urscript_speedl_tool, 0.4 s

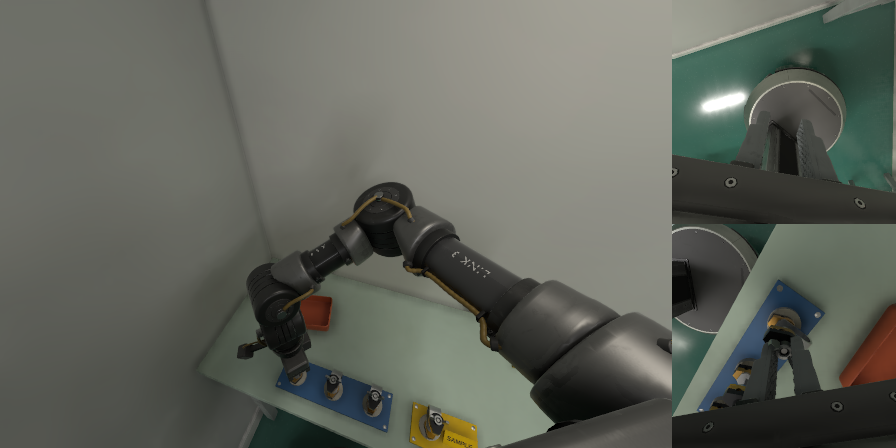R -101 658 224, 0 100 0, -48 0 88, 16. L -283 732 -1, 0 100 0, 74 0 67, 30. Base. Camera 750, 0 67 74, 100 0 0

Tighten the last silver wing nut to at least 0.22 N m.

speedl(in_tool([0.002, 0.002, 0.000, 0.00, -0.01, 2.23]), a=5) # right
rq_move(254) # right
speedl(in_tool([0.000, 0.000, 0.000, 0.00, 0.00, 0.00]), a=5) # left
rq_move(186) # left
set_base([0.000, 0.000, 0.000])
